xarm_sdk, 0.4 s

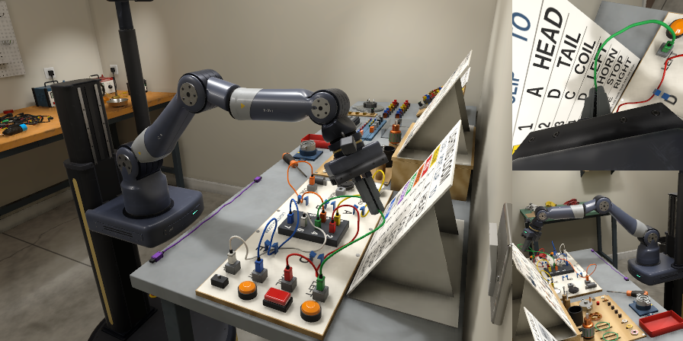R 797 -90 151, 50 -15 -85, -70 -64 -30, 2. Base. Camera 924 -781 511, -46 81 -37, 88 48 -6
arm.set_servo_cartesian([796.8, -90.4, 150.7, -160.8, -25.3, -56.0])
arm.set_gripper_position(18)
base.move(0.0, 0.0, 0.0)

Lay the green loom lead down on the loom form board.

arm.set_servo_cartesian([770.9, -96.6, 139.3, -161.4, -18.3, -71.6])
arm.set_gripper_position(3)
base.move(0.0, -0.1, 0.0)
